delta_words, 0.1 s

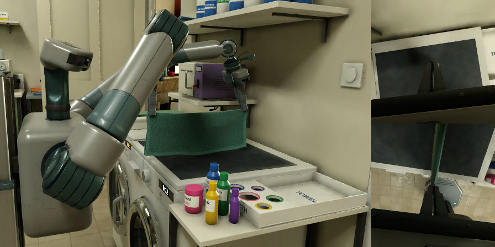R -121 201 1234, 0 100 -1, 39 -1 -92, 4. L 249 197 1391, 32 94 13, 39 -1 -92, 4. Base. Camera 452, 1 19 98, 100 -3 0

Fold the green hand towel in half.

R right 14 down 29 near 33 tipaway 0 close 4 L right 15 down 30 near 33 tipaway 0 close 4
